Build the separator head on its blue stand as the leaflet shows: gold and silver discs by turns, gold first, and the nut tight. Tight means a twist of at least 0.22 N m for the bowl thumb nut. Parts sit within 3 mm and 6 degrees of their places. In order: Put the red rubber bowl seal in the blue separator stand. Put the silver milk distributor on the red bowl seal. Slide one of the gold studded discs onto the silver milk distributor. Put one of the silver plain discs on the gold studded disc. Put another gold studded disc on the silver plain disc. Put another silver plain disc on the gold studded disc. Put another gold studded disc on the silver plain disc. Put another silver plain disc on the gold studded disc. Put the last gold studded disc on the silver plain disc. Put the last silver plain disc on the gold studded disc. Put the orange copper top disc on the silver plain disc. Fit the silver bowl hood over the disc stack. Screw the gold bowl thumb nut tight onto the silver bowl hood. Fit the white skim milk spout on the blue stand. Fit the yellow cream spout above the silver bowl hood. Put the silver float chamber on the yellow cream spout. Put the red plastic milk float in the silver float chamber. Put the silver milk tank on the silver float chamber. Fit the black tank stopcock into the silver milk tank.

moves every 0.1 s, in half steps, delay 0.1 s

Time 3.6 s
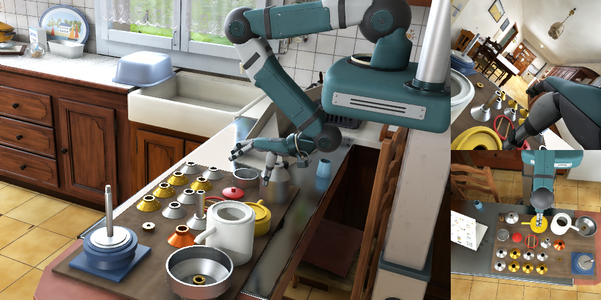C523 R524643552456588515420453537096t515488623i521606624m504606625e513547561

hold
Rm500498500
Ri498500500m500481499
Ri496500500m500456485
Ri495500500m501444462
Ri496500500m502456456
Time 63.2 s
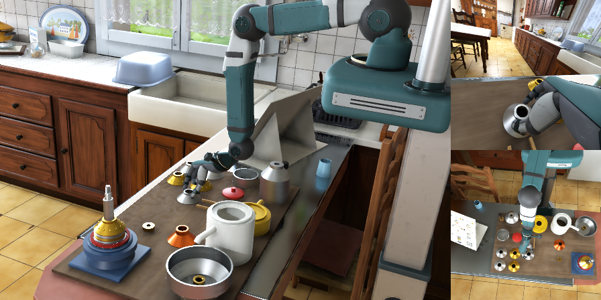C523 R481679585458588478454500589025t515519624i515574625m506544574e519546572

Rt500504500i500495500
Rt500504500i500495500
Rt500504500i500495500
Rt500502499i500497499
R500502500t500506498i500494498m500500498
Rt500510498i501490498m500500497
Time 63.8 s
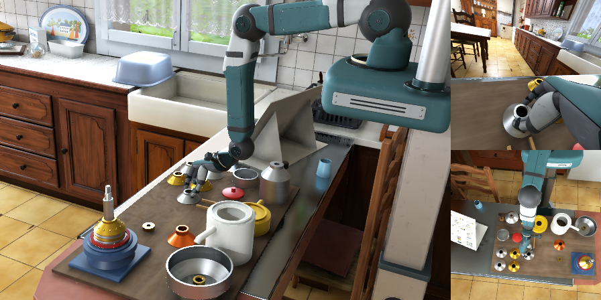C523 R481678585458588478454500589019t515522625i515569626m507544574e519546572

Ri501491498
R500500500m500500497
Rt501510498i501491498m500500497
R500500500m500500497
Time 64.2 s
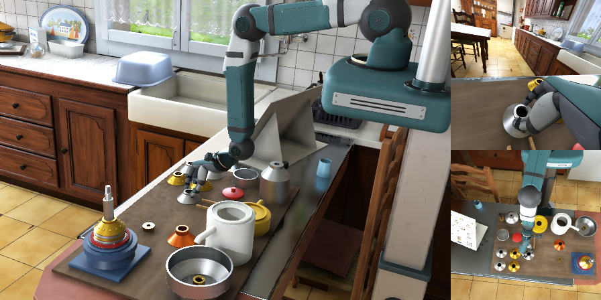C523 R481679585458588479454500589018t515523624i515568625m507544570e519546572

R499492498
R497480497m500500497
R491462486500496500500
R484448471500492500500
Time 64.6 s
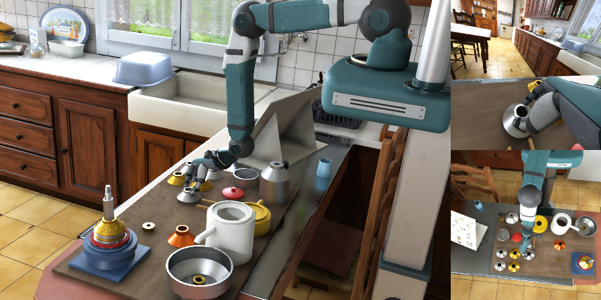C523 R481676584458588478454500589018t515523624i515568625m507544567e518544572

R472434452500488500500m500500497
R462430437500484500500
R457430426500480500500
R457432421500480500500m500501498
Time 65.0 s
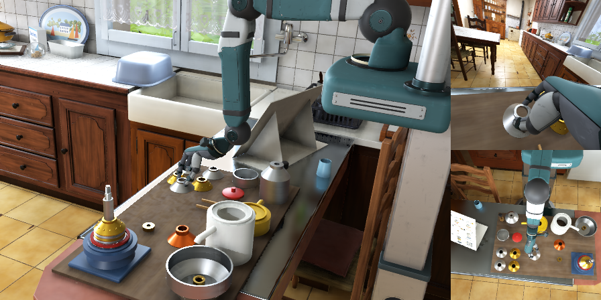C523 R475663574461588475445500584018t515523624i515568625m507544564e515532567

R457436420500480500500
R456438418498480501500
R454438418498480501500
R453438416499480498500
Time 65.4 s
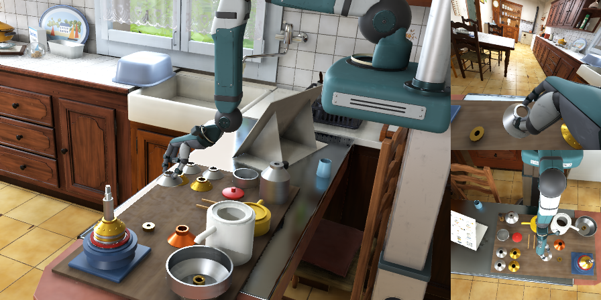C523 R466648557465588469433500574018t515524624i515568625m507545563e511515552

R455438416499480498500
R453440416500480500500
R453440416500482500500
R453444416498482501500
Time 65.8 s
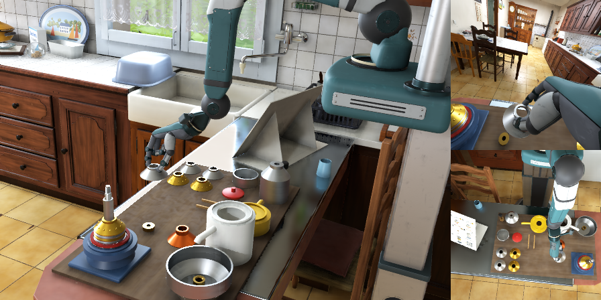C523 R457636540470589464423500564018t515524624i515568625m507545563e512504541

R452446413498482501500
R452450411500482500500
R451456409500480500500
R452464406500482500500
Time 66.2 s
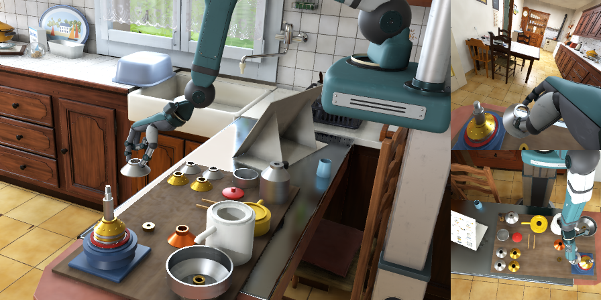C523 R448627525475588461417500555018t515524624i515568625m507545563e514498533

R451478409500482500500
R455492414500484500500
R465504432498488501500
R476508453498492501500
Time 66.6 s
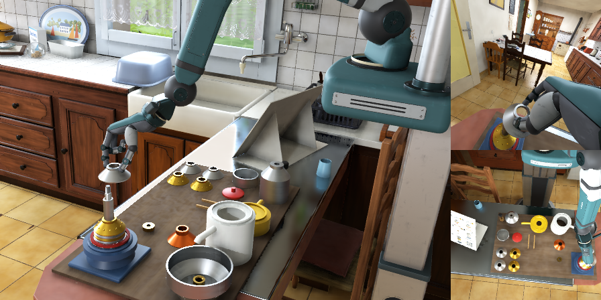C523 R439623507480589459411500545018t515524624i515568625m507545563e514498523

R488506477
hold
R499500498
hold
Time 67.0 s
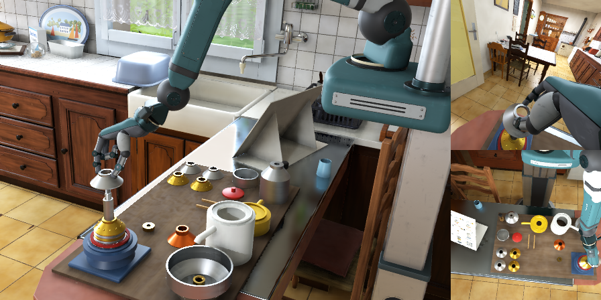C523 R437624503480588458410501543018t515524624i515568625m507545563e513500520

R500502500
R503516501
R503536501
R502558499
R502572499
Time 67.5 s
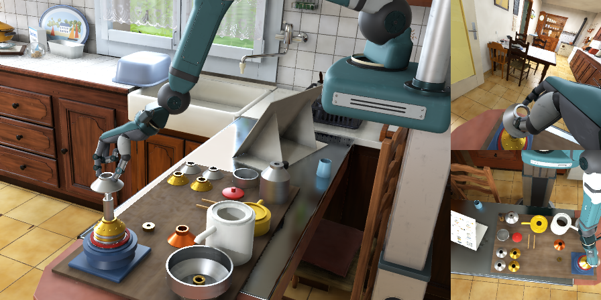C523 R437628503480588458410500543018t515524624i515568625m507545563e512503520

R500578500
R501578502
R501572502
R501562502
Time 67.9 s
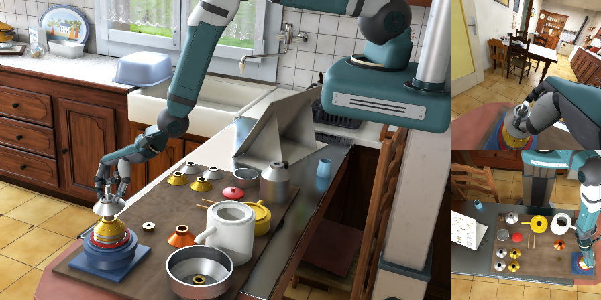C523 R437643502481588458410501543018t515524624i515568625m507545563e508517519

R501544502
R501530502
R501514502
hold
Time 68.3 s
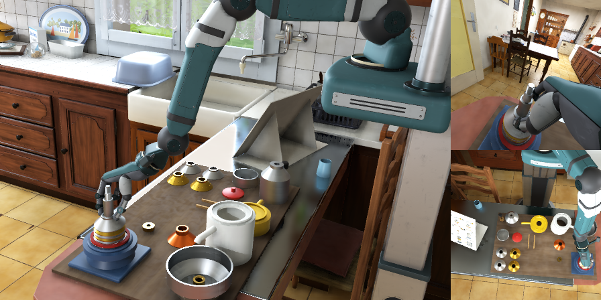C523 R437653502480588457410501543018t515524624i515568625m507545563e507526519

hold
Rt499509498i501490497
Rt499507499i501493498
Rt500502500i500498500
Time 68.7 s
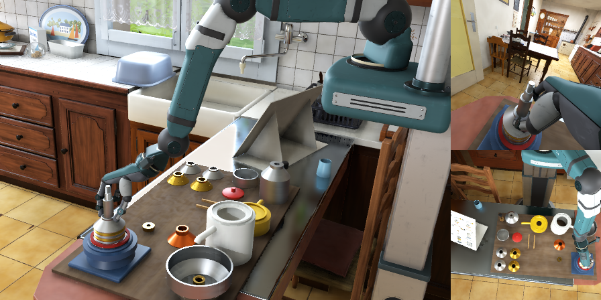C523 R437653503480588457410500543018t516523624i515568625m507545563e507527519

Rt500499500i500501500
Rt501497500i500504500
Rt500495500i500505500
Rt500494500i500508500m500499505
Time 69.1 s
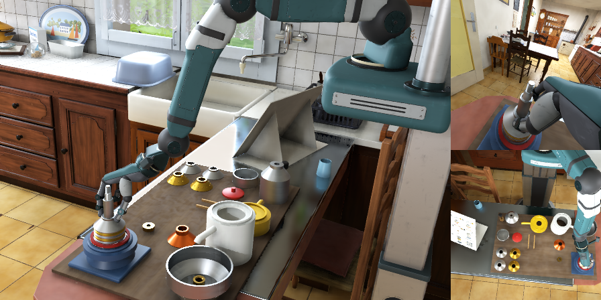C523 R437653503480588457410500543021t515522624i515570625m507545563e507527519

Rt500496500i500506500m500499506
Rt500499500i500503500m500500506
Rm500500506
Rm500500505
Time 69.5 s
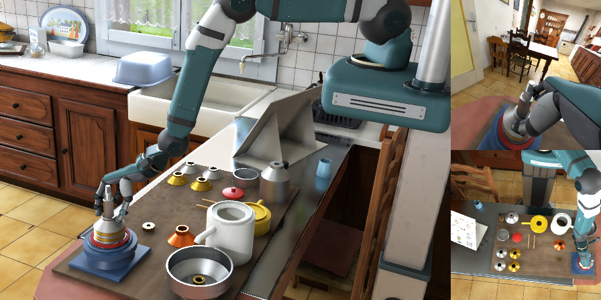C523 R437654503480588457410500543029t515517624i515577625m507544568e507527519

Rm499499504
hold
Rm500500501
R500498500t500494500i500505500m500500501
R500482500
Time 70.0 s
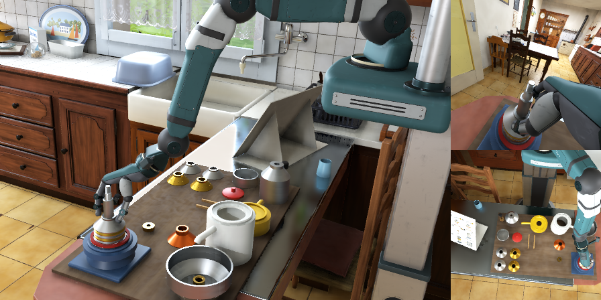C523 R437653503480588457410500543028t515517624i515577625m506543573e507527519

R500462500t500495500
R500432500
R501412502
R501402504500500500500
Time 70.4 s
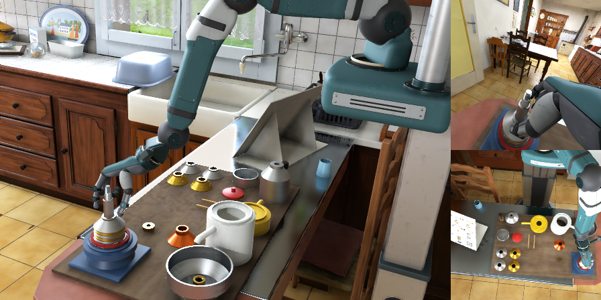C523 R437646503480588457410500543035t515512624i515581625m506543574e508520519

R505408509
R516432529500504500500
R530462553500510500500
R540492577499514498500
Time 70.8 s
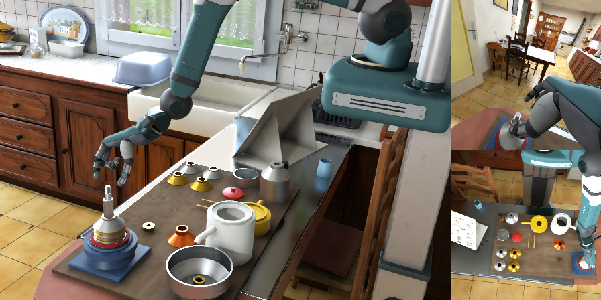C523 R439628507479588458411500545035t515512624i515581625m506543574e513501523

R546512590500518500500
R548528596500518500500
R551536597500520500500
R548538596500520500500
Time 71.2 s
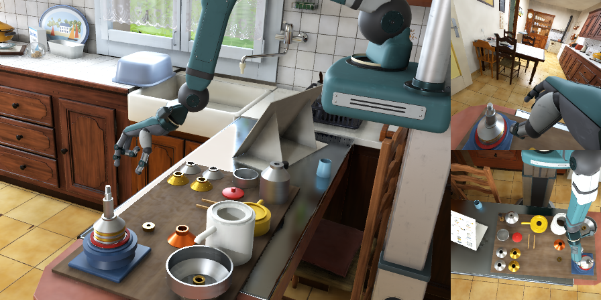C523 R447629522475588460416500554035t515512624i515581625m506543574e512501530

R550542595500520500500
R550544595500520500500
R548544596500520500500
R548544596500522500500
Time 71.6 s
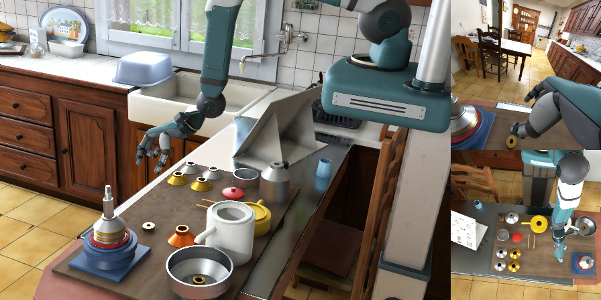C523 R458639544468588465426500567035t515512624i515581625m506543574e511508545

R550544593500522500500
R550544595500522500500
R548544596502522499500
R548544596500524500500
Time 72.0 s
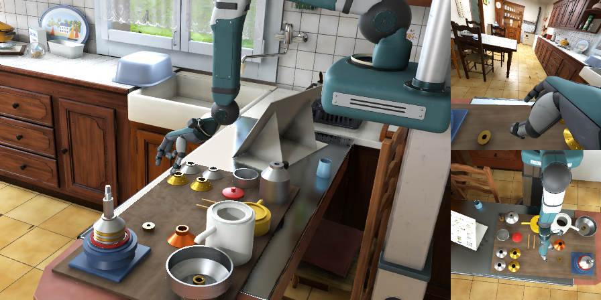C523 R467647560464588469435500576035t515512624i515581625m506543574e512514554

R548546594500524500500
R550548593500524500500
R550548593502522499500
R552548593502524499500
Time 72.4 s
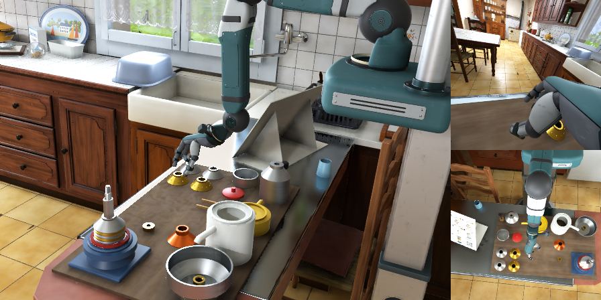C523 R476656578459588475449500586035t515512624i515581625m506543574e516523568

R550548593500524500500
R548548589500522500500
R544546582502520499500
R536538564502516499500
